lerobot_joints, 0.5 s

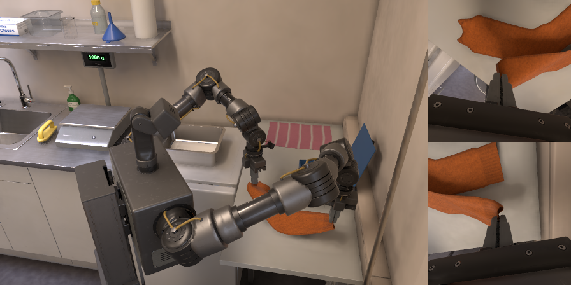R joints 115 17 -124 70 -74 35 -92, 618 -227 110, -6 4 -100, 79 -60 -7, 3. L joints 117 15 -109 109 -66 21 1, 478 83 110, 0 -7 -100, -7 -100 7, 2. Torso joints 702. Base. Camera -115 -951 1055, 32 78 -54, 91 -40 -4
{"right_j1.pos": 114.6, "right_j2.pos": 16.8, "right_j3.pos": -123.6, "right_j4.pos": 70.4, "right_j5.pos": -73.9, "right_j6.pos": 35.0, "right_j7.pos": -92.1, "right_grip.pos": 2, "left_j1.pos": 117.5, "left_j2.pos": 14.5, "left_j3.pos": -108.8, "left_j4.pos": 108.7, "left_j5.pos": -66.1, "left_j6.pos": 21.4, "left_j7.pos": 1.3, "left_grip.pos": 2, "t1.pos": 702.0, "forward.pos": 0.0, "left.pos": 0.0, "turn_left.pos": 0.0}

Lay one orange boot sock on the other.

{"right_j1.pos": 112.2, "right_j2.pos": 7.1, "right_j3.pos": -125.8, "right_j4.pos": 58.2, "right_j5.pos": -73.8, "right_j6.pos": 39.8, "right_j7.pos": -93.8, "right_grip.pos": 0, "left_j1.pos": 118.0, "left_j2.pos": 20.1, "left_j3.pos": -112.6, "left_j4.pos": 106.7, "left_j5.pos": -66.5, "left_j6.pos": 22.0, "left_j7.pos": -7.2, "left_grip.pos": 0, "t1.pos": 702.1, "forward.pos": 0.0, "left.pos": 0.0, "turn_left.pos": 0.0}
